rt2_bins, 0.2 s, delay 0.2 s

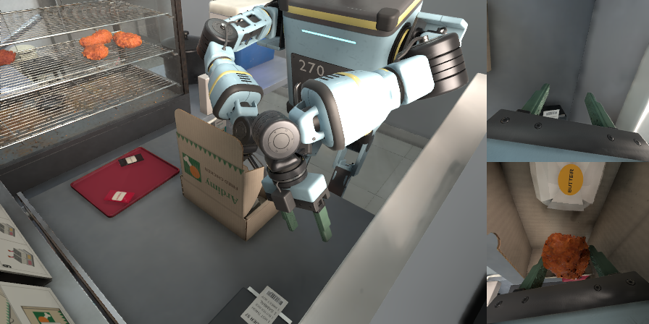R 536 -60 73, 14 -46 -88, 95 30 -1, 74. L 600 260 170, -10 41 -91, 4 91 41, 68. Base. Camera 979 409 630, -60 -51 -61, -66 75 3

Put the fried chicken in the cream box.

0 128 128 120 128 128 128 89 128 128 128 128 128 128 97 128 128 128
